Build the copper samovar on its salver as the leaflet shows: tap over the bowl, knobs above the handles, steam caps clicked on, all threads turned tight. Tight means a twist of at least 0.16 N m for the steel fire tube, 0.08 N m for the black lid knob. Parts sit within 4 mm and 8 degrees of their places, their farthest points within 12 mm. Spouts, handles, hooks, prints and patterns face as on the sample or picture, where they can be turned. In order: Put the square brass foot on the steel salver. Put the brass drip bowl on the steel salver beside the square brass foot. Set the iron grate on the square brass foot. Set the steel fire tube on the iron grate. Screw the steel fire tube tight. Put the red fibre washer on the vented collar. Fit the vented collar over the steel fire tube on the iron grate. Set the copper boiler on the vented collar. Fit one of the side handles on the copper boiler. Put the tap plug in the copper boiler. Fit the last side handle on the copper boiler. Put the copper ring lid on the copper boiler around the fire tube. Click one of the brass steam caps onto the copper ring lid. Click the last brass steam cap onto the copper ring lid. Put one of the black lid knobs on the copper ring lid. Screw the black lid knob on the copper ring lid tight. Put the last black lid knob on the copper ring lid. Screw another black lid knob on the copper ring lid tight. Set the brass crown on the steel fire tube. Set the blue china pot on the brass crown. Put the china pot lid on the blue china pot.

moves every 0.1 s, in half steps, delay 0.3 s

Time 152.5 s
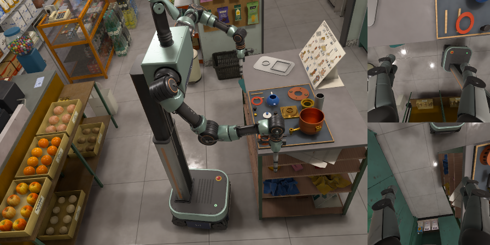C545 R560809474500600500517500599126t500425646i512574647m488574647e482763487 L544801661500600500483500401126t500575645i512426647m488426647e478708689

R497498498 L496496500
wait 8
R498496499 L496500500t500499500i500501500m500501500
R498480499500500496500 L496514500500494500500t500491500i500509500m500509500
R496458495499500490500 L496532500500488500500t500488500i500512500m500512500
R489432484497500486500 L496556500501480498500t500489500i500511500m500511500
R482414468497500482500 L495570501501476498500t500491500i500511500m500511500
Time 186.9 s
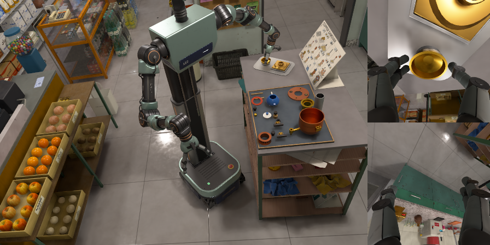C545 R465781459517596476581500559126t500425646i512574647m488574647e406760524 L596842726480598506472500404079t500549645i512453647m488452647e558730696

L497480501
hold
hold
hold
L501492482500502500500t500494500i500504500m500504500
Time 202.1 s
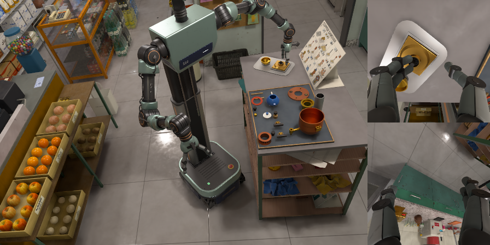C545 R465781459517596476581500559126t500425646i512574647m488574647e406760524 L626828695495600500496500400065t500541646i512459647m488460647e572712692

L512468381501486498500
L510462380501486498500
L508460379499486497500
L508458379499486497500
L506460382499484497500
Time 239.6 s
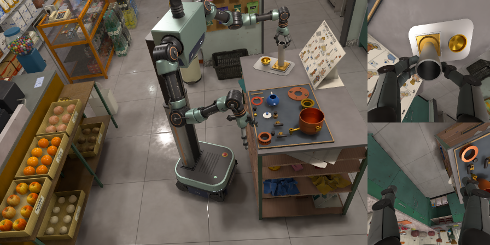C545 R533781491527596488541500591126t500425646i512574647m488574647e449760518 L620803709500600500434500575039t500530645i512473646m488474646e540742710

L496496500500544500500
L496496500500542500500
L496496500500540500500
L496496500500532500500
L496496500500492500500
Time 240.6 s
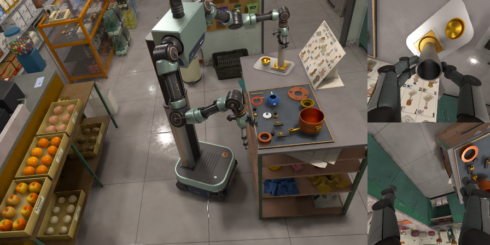C545 R533781491527596488541500591126t500425646i512574647m488574647e449760518 L620803708500600500473500596039t500530645i512473646m488474646e540742710

L497494498t500495499i500504499m500504499
Lt500501500i500499500m500499500
Lt500502500i500498500m500498500
Lt500503500i500496500m500497500
Lt500504500i500495500m500495500
Lt500507500i500492500m500491500
Lt500505500
L497498501t500502500m500495500
L497494501
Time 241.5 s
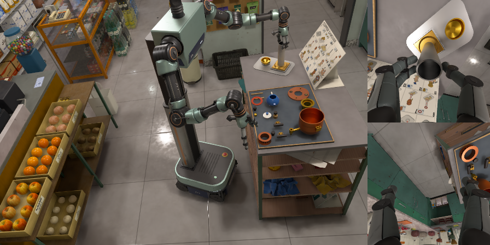C545 R533781491527596488541500591126t500425646i512574647m488574647e449760518 L620803708500600500473500596049t500535645i512469646m488469647e540742710

L497482501
L497468501
L497452501
L496444500
L496450500
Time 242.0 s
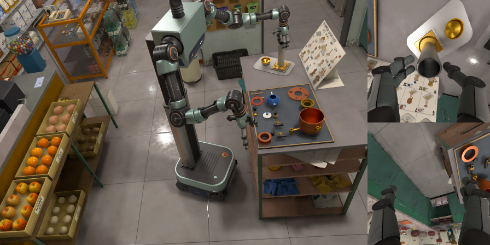C545 R533781491527596488541500591126t500425646i512574647m488574647e449760518 L620801708500600500473500596058t500538645i512464646m488463646e540742710

L497464501
L497478501
L498492499
hold
hold
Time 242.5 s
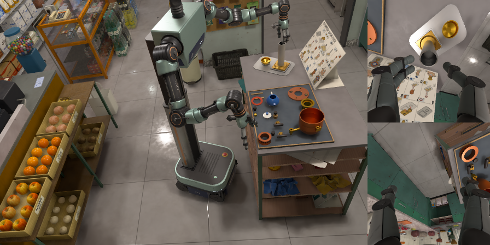C545 R533781491527596488541500591126t500425646i512574647m488574647e449760518 L620790709500600500473500596058t500538645i512464646m488463646e541739714

Lt500501500i500499500m500499500
Lt500507502i500493502m500493502
Lt500518504i500484503m500484503
Lt500528502i500472501m500470501
Lt500529498i500473499m500470498
Lt500518497
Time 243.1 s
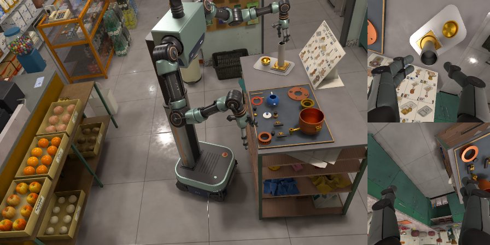C545 R533781491527596488541500591126t500425646i512574647m488574647e449760518 L620789708500600500473500596065t500542646i512460648m488460648e541738714

Lt500511498i500487498m500489498
Lt500506498
Lt500504499i500496499
L494498499t500495500i500505500m500505500
L479504496500496500500t500487500i500512500m500512500
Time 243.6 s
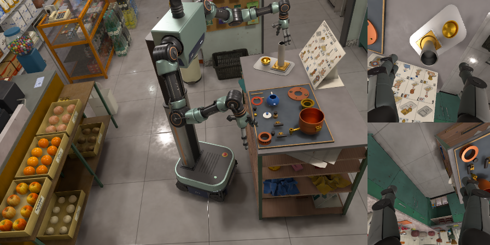C545 R533781491527596488541500591126t500425646i512574647m488574647e449760518 L620789708500600500473500596126t500573646i512430647m488428647e541738714

L459514491501492498500i500511500
L433530487501486498500t500490499i500510499m500510499
L412546484500482500500t500493499i500510499m500510499
L404558484497480501500t500494500i500511500m500511500
L403568486498480499500t500495500i500512500m500512500
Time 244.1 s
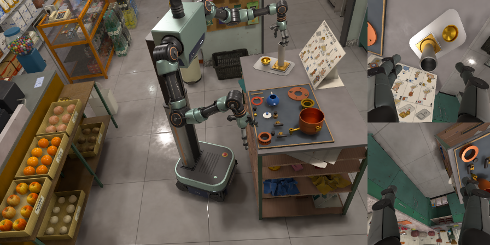C545 R533781491527596488541500591126t500425646i512574647m488574647e449760518 L615792707500600500469500595109t500563646i512438647m488437647e537739717

L407574488498478499500t500494500i500512498m500513498
L407580488499478502500t500493500i500512494m500512495
L415574490499480502500t500492500i500513488m500513488
L423566493500482500500t500491499i500513486m500513486
L438552495500486500500t500491496i500511490m500511489
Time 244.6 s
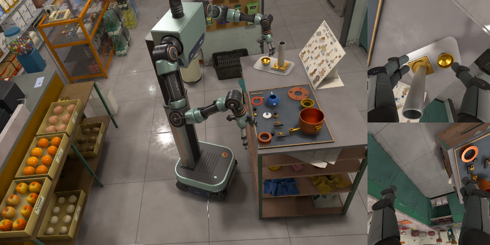C545 R533781491527596488541500591126t500425646i512574647m488574647e449760518 L593808703501600500454500589086t500555646i512453646m488452646e519737732

L459534498500492500500t500491492i500510495m500510495
L479516499t500490489i500509498m500509498
Lt500488487i500506499m500506499
Lt500490491i500506499m500506499
Lt500492495i500504500m500504500
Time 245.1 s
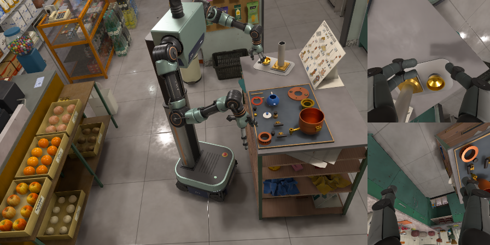C545 R533781491527596488541500591126t500425646i512574647m488574647e449760518 L575824701500600500442500581051t500540640i512473631m488473631e508739735

Lt500494499
Lt500495500
hold
Lt500494499i500503499m500503499 B500496494
Lt500496500i500501500m500501500 B501486481
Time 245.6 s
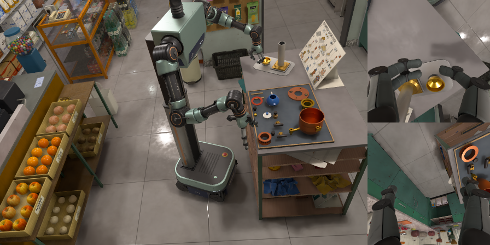C545 R533781491527596488541500591126t500425646i512574647m488574647e449760518 L575824701500600500442500581031t500527629i512480631m488480630e508739735

Lt500497499i500503499m500503499 B502472464
Lt500499500i500499500m500499500 B503460449
B503452439
Lt500500501 B503448432
B503447431
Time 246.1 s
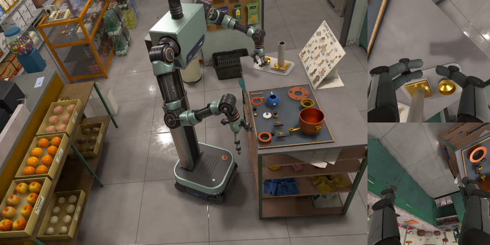C545 R521780480526596485547501588126t500425646i512574647m488574647e441760513 L578825686500600499448501585022t500521629i512482630m488482630e512739726

B503449433
B502456443
B501467455
B501478469
B501491487
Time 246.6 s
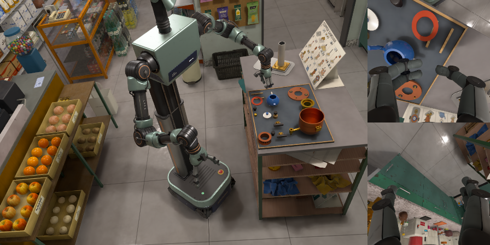C545 R472782439522596481567499574126t500425646i512574647m488574647e404760494 L577824626501600501470500595023t500521630i512481630m488481630e523739684

hold
hold
hold
hold
hold
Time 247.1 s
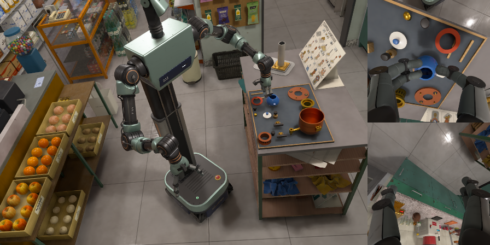C545 R456781432521596479572500569126t500425646i512574647m488574647e389761489 L574824611501600500477500597023t500521630i512481630m488481630e525739667

hold
hold
hold
hold
hold
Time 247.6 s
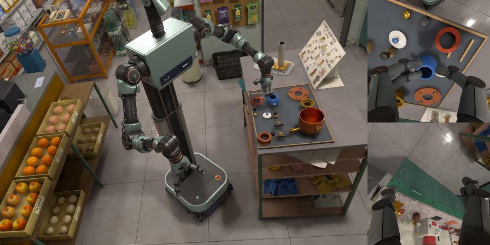C545 R456782432520596479572500569126t500425646i512574647m488574647e389760489 L574824610501600500477500597023t500521630i512481630m488481630e525739667

L491510504500498500500
L480522506500496500500
L468540511500492500500
L461556514500488500500
L463568515500488500500
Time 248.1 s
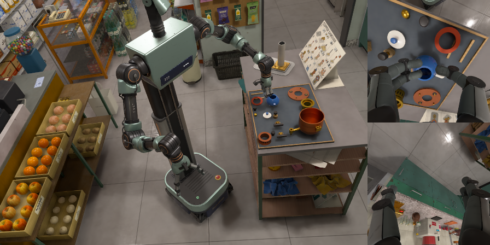C545 R456781432520596479572500569126t500425646i512574647m488574647e389760489 L574826611500600500476500597023t500521630i512481630m488481630e524740667

L470568515500488500500
L480554509500492500500
L490536505500494500500
L496516502
L499506502
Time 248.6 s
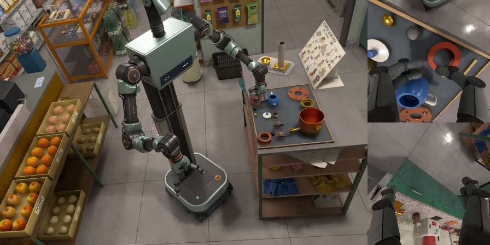C545 R456781432520596479572500569126t500425646i512574647m488574647e389760489 L566842614500600500466500594023t500521630i512481630m488481630e515749665

hold
hold
hold
hold
L497498501
hold
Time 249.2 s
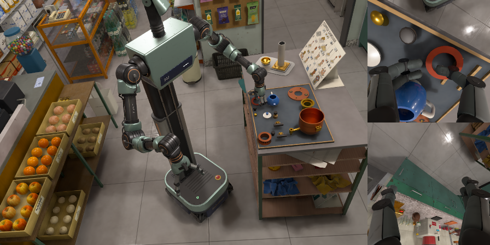C545 R456781432520596479572500569126t500425646i512574647m488574647e389760489 L565846615500600500465500594023t500521630i512481630m488481630e512752663

hold
hold
hold
L499500502
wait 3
L498510499
L496524500499498497500
L497524501
L497518501
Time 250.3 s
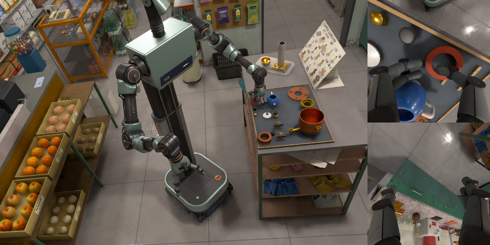C545 R456781432520596479572500569126t500425646i512574647m488574647e389760489 L565846615500600500465500594023t500521630i512481630m488481630e512752663

hold
hold
hold
Lt500496501i500503501m500504501
Lt500495501i500504501
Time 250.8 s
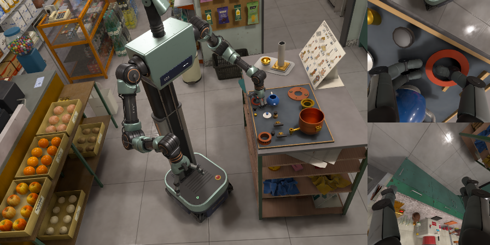C545 R456781432520596479572500569126t500425646i512574647m488574647e389760489 L565850615501600500464500593023t500521629i512481630m488481630e510755660

Lm500504500
Lt500496500i500505500m500505500
L498504503i500505500m500505500
Lt500497500i500505500m500505500
Li500504500m500505500
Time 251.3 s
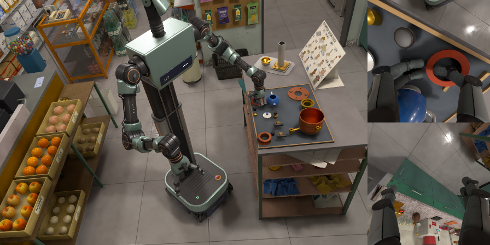C545 R456781432520596479572500569126t500425646i512574647m488574647e389760489 L565850614501600500464500593015t500516629i512484630m488484630e510755660

Lt500497501i500504501m500505501
Lt500502501i500504501m500499501
Lt500500499i500500499m500500499
Lt500498498i500501498m500501498
Li500500499
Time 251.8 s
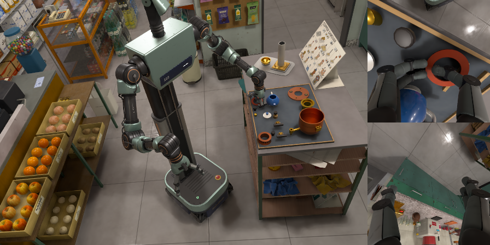C545 R456781432520596479572500569126t500425646i512574647m488574647e389760489 L565850614501600500464501593007t500514629i512490631m488490631e510755660

Li500502500m500502500
hold
hold
L498484503
L497462498
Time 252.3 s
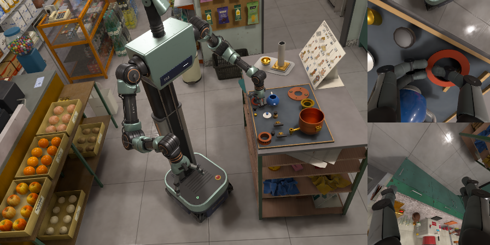C545 R456781432520596479572500569126t500425646i512574647m488574647e389760489 L565851614501600500464501593007t500514628i512490629m488490630e510755660

L495444478500498500500t500497499m500503499
L490440454497496501500t500496499i500502499
L492446420497494501500t500497500
L492462397497494501500
L493478384496494500500
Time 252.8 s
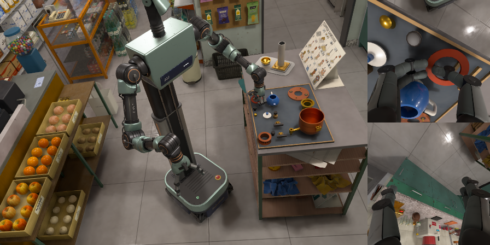C545 R456781432520596479572500569126t500425646i512574647m488574647e389760489 L564843611501600500463501593006t500514629i512490630m488490631e511752663

L494488379496494500500t500497498
L495494378497494501500
L495496380497496501500
L495496380496496500500
L494498382496494500500
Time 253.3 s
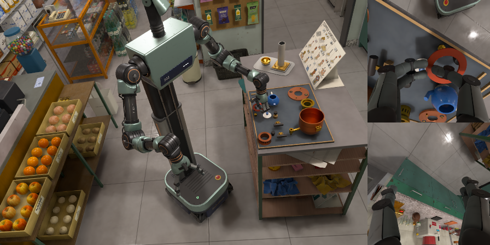C545 R456781432520596479572500569126t500425646i512574647m488574647e389760489 L563835583501600496458504591006t500513630i512490630m488490631e509764645

L495500380496494500500
L497502381497494498500
L497506386497494498500
L497510400497496501500
L496512425497496501500
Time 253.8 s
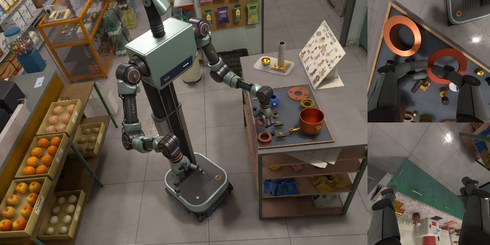C545 R456781432520596479572500569126t500425646i512574647m488574647e389760489 L563836551500600493454506588006t500513630i512490630m488490631e506771613

L497510454t500496497
L497506477498498499500
L500502493m500504498
hold
hold
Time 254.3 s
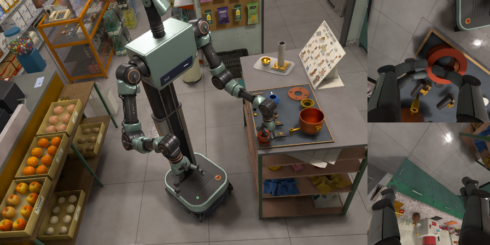C545 R456782432520596479572500569126t500425646i512574647m488574647e388760489 L563838530501600492451507587006t500513630i512490630m488490631e508767592

hold
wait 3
L500498504
hold
L501498503
hold
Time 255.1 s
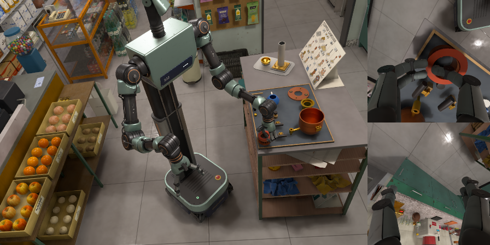C545 R456781432520596479572500569126t500425646i512574647m488574647e388760489 L563839529501600492450508587006t500513629i512490630m488490631e508766591

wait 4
L499502502501500498500
L499506502504500498500
L500508500
L500508500
hold
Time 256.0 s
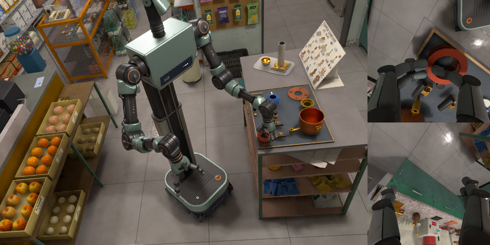C545 R456781432520596479572500569126t500425646i512574647m488574647e388760489 L563840529502600492451508587006t500513629i512490630m488490631e508766591

L498502503
hold
hold
hold
L499496502t500498499i500501500m500502499
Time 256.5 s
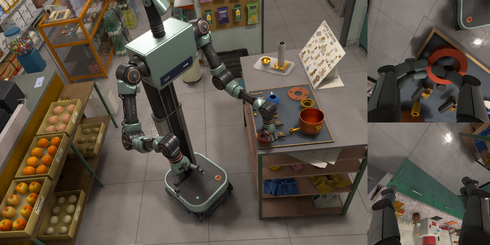C545 R456781432520596479572500569126t500425646i512574647m488574647e388760489 L563841529502600493451507587006t500513629i512490630m488490631e508766590

Lt500501500i500501500m500501500
Lt500502500i500498500m500498500
Lt500503500i500497500m500497500
Lt500504500i500495500m500495500
Lt500505500i500493500m500492500
Li500494500
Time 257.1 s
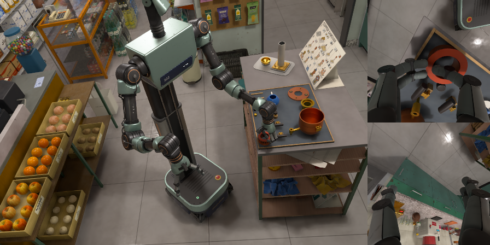C545 R456781432520596479572500569126t500425646i512574647m488574647e388760489 L563841529502600493451507587008t500515629i512490630m488490631e508766590

hold
hold
hold
Li500499500
hold
hold
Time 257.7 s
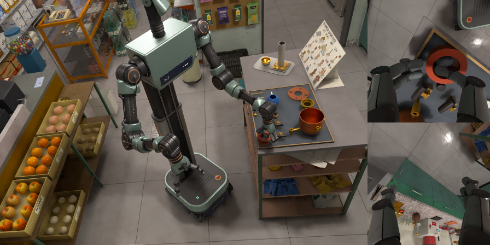C545 R456781432520596479572500569126t500425646i512574647m488574647e388760489 L563841529502600493451507587022t500520629i512482630m488481631e508766590

L501484503
L501468503
L499450502
L498440503
L499446502
L499460502
L499478502
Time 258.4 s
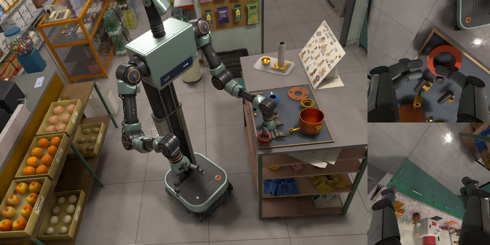C545 R456781432520596479572500569126t500425646i512574647m488574647e388760489 L563834529502600493451507587022t500520629i512481630m488481631e507767591

hold
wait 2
Lt500510507i500490507m500490507
Lt500537513i500462514m500463514
Lt500564505i500434507m500435507
Lt500568491i500431493m500431493
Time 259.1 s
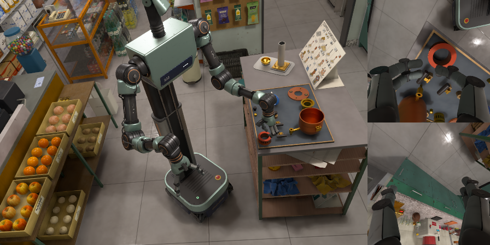C545 R456781432520596479572500569126t500425646i512574647m488574647e388760489 L563827529502600493451507587022t500520629i512481630m488481631e507767591

Lt500548485i500452486m500452486
Lm500477488
Lt500510493i500489493m500489492
hold
L500498504t500498502i500504502m500504502
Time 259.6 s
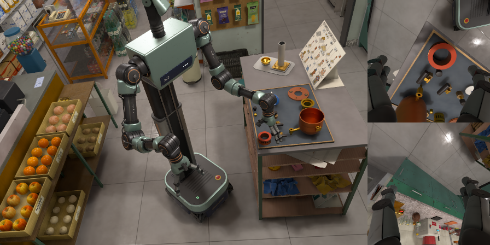C545 R456781432520596479572500569126t500425646i512574647m488574647e388760489 L563827529502600493451507587126t500592633i512408636m488409636e507767591

L500498512500506493500t500489510i500513508m500513509
L499500525499514486500t500488510m500513508
L496504542498526476500t500486510i500510506m500512507
L496504556499534467500t500485510i500509506m500509506
L495506567502540462500t500487508i500514509m500512508
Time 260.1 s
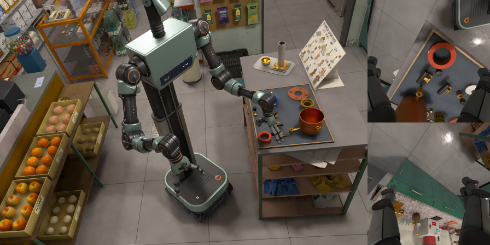C545 R456781432520596479572500569126t500425646i512574647m488574647e388760489 L563827530504600493452508587126t500598630i512404633m488404633e506767592

L495506570504542458500t500489507i500513508m500511507
L496508568507540458500t500490503i500513505m500513505
L499508560509534461500t500492502i500513503m500513503
L497506547509526470500t500494500i500511501m500511501
L498504534505518480500i500513500m500512500
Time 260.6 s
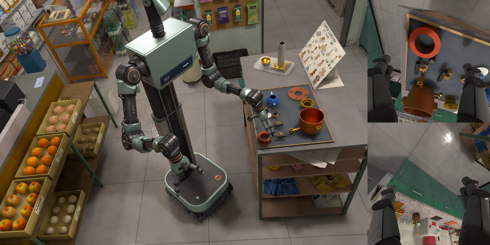C545 R456781432520596479572500569126t500425646i512574647m488574647e388760489 L563828544530595489485516598126t500578644i512421644m488421644e490773608

L500500516503508490500t500498500i500511500m500511500
L500500507502502497500t500492500i500511500m500511500
L499498502t500490500i500512500m500512500
Lt500490500i500510500m500510500
Lt500491500i500505500m500505500
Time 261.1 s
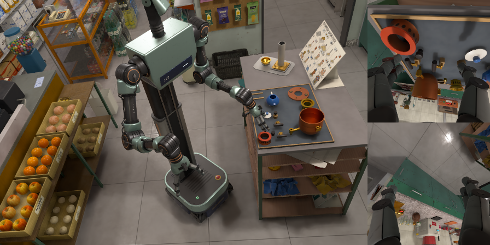C545 R456781432520596479572500569126t500425646i512574647m488574647e389760489 L563830554549586487509510599112t500569645i512440647m488440647e480774620

Lt500491500i500503500m500503500 B501499498
Lt500491500m500502500 B504497487
Lt500501500i500503500m500503500 B508493471
Lt500492501i500510500m500510500 B512489458
Lt500498500i500501500m500501500 B513488455
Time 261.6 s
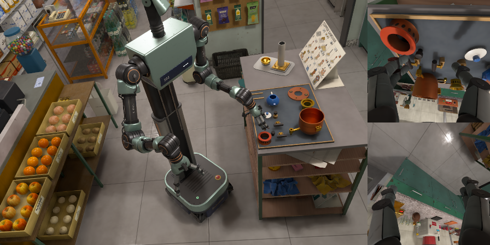C545 R456781432520596479572500569126t500425646i512574647m488574647e389760489 L563829554549586487509510599086t500555646i512452647m488451647e479774619

Lt500488500i500506500m500506500 B510491466
Lt500499499i500495500m500496500
Li500496500m500496500
hold
hold
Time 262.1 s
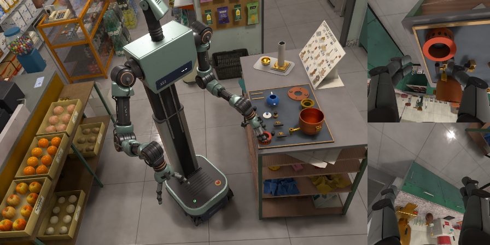C545 R436782421518596477581499559126t500425646i512574647m488574647e377760488 L558830529547586481521509597073t500547646i512457647m488457647e483774605

Lt500501500
L498500492
hold
hold
hold
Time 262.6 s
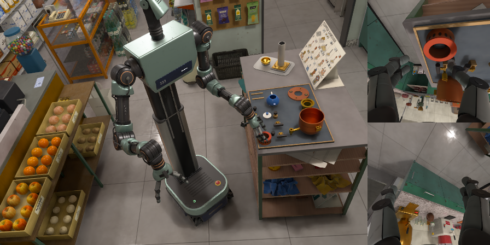C545 R436781424517596476581500559126t500425646i512574647m488574647e376760489 L558829531547586481522510597077t500547645i512454647m488454647e483774606

hold
hold
L501502510500504496500
L502506515502510489500
L501510526504514481500
